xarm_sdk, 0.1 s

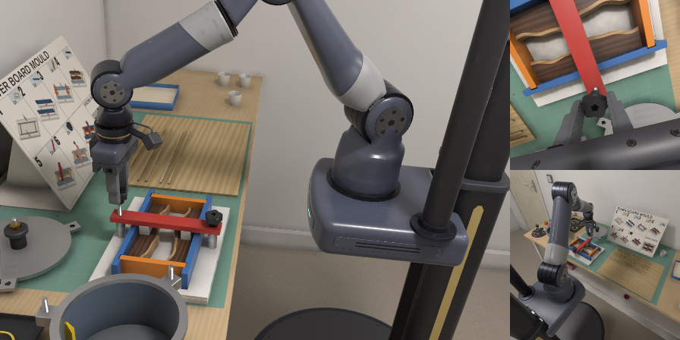R 559 168 925, 0 -1 -100, 8 100 -1, 33. Base. Camera 277 1021 1501, 2 -86 -50, -99 -7 8
arm.set_servo_cartesian([558.9, 167.7, 925.0, -179.7, 0.0, 175.3])
arm.set_gripper_position(252)
base.move(0.0, 0.0, 0.0)

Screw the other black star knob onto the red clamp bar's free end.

arm.set_servo_cartesian([558.8, 167.6, 924.1, -179.7, 0.1, 175.1])
arm.set_gripper_position(152)
base.move(-0.1, 0.2, 0.0)
